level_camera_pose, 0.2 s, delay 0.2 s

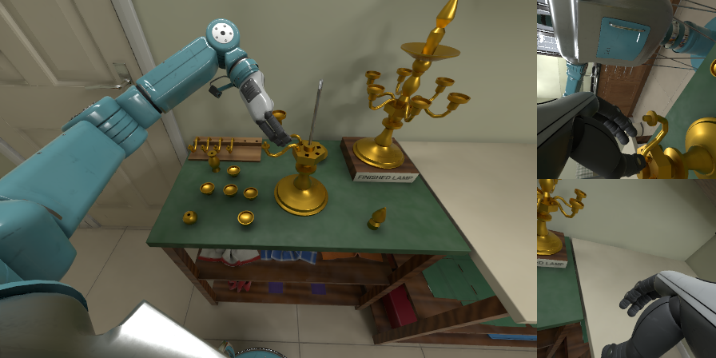R 452 194 100, -9 99 10, 76 0 65, 52, tips 15 13 124, 24 80 125, 6 80 125. L 32 263 396, 61 79 6, -18 6 98, 24, tips 16 -27 125, 24 -67 126, 7 -67 125. Base. Camera 489, 0 72 69, 100 0 0
R613549275491599510576500565052t500500500i500500500m500500500 L508566349561579506482506598024t500500500i500500500m500500500 B500500500

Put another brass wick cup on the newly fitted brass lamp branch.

L504560349551584516462506592040t500510500i500490500m500490500
